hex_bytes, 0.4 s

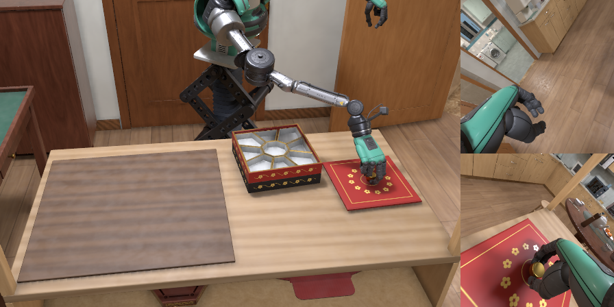R 436 937 1174, 0 100 1, 42 1 -91, 21, tips 15 30 124, 24 66 125, 6 66 125, -10 40 63, -21 39 56. L 603 745 1956, 1 100 1, -92 0 40, 13, tips 15 -33 124, 24 -60 125, 7 -61 125, -10 -40 66, -22 -39 60. Base. Camera 965, 0 59 81, 100 0 0

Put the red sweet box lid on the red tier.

8067FB5F6800800800F008018147F17FA7CD7F67FE7E48018017FF7DC7FA8077D7800800800800800800DE8800800800800800800800800800800800800800800800800800800
